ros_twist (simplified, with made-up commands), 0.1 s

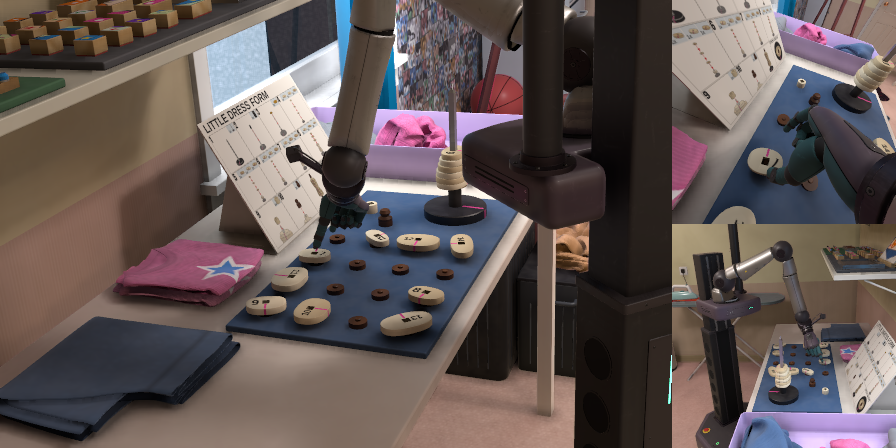R 502 270 66, 28 29 -91, 71 -70 0, 43, tips 15 7 124, 15 86 126, 7 44 74, -10 40 66, -21 39 60. Base. Camera -1131 863 783, 87 -33 -37, -38 -92 -7

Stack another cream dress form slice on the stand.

twist: {linear: {x: -0.009, y: 0.036, z: -0.017}, angular: {x: 0.00, y: -0.01, z: 0.15}}
gripper: {position: 0.043}
thumb: {thumb_x: 0.000, thumb_y: 0.000, thumb_z: 0.000}
index: {index_x: 0.000, index_y: 0.000, index_z: 0.000}
middle: {middle_x: 0.000, middle_y: 0.000, middle_z: 0.000}
ring: {ring_x: 0.000, ring_y: 0.000, ring_z: 0.000}
little: {little_x: 0.000, little_y: 0.000, little_z: 0.000}
cmd_vel: {linear: {x: 0.000, y: 0.000}, angular: {z: 0.00}}
